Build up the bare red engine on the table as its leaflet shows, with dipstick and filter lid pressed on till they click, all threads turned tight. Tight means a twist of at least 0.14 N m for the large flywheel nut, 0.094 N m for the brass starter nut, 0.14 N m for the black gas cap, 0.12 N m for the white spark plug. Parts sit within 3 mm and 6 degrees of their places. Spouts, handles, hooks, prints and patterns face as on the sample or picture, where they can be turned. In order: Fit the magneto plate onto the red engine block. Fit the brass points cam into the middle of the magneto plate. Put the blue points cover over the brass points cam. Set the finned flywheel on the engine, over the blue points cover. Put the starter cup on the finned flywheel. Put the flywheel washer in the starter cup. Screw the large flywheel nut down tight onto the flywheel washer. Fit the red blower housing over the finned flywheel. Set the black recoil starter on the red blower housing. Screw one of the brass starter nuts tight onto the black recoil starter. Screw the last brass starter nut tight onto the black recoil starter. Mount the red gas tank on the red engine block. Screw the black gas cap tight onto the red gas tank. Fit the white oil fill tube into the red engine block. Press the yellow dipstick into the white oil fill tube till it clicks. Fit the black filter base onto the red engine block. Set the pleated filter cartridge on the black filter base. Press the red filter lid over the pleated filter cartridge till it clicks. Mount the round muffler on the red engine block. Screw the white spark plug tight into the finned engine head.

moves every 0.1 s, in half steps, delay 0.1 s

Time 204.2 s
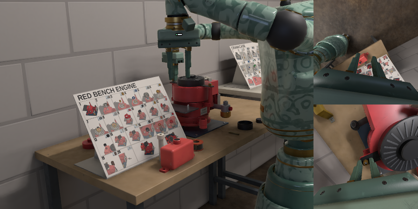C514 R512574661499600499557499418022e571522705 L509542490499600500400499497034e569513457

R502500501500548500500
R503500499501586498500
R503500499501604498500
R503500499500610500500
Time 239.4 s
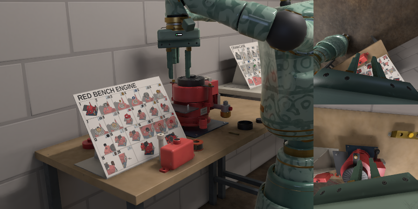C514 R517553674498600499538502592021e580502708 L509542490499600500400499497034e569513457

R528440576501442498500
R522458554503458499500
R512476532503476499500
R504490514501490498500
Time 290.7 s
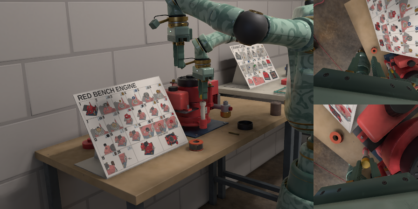C514 R540585610499600499471500596024e590522663 L512542545499600500480500598034e559512495

hold
R500500500
R500502500
R502506500
R502508500
R500510500
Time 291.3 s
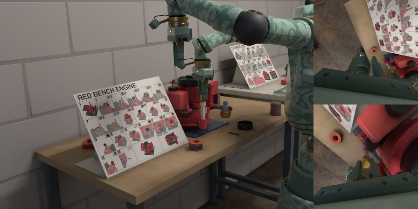C514 R540586611499600499471500596024e590522663 L512542545499600500480500598034e559512495

R500510500
R502510500
R502510500
R502500500
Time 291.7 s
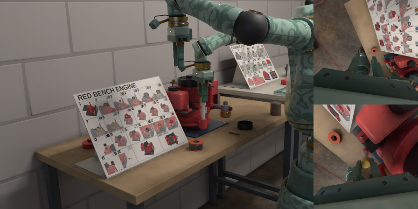C514 R540588611499600499471500596024e590524663 L512542545499600500480500598034e559512495

hold
R500500500
hold
hold
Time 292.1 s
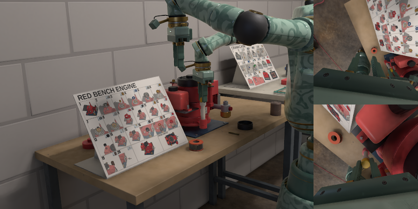C514 R540588611499600499472500596024e590524663 L512543545499600500480500598034e559512495

hold
R500504500
R500508500
R502512500
R502516500
R502520500
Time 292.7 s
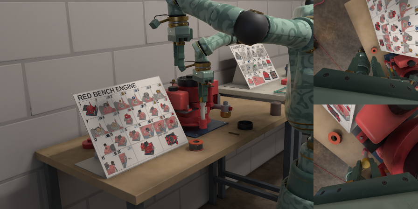C514 R540588611499600499472500596024e590524663 L512542545499600500480500598034e559512495

R502524500
R502526500
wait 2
R502512500
R502502500
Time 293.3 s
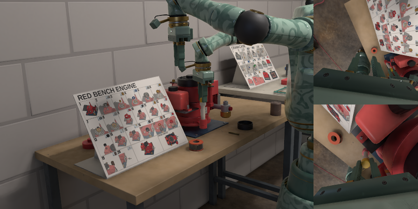C514 R540589611499600499472500596024e590524663 L513542545499600500480500598034e559512495

R502500500
hold
hold
hold
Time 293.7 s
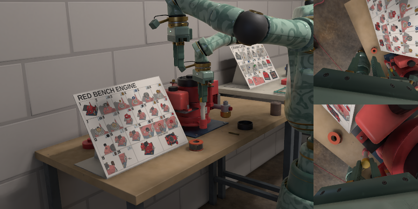C514 R540589611499600499472500596024e590524663 L512542545499600500480500598034e559512495

R502500500500500498510
hold
hold
hold
R500494500
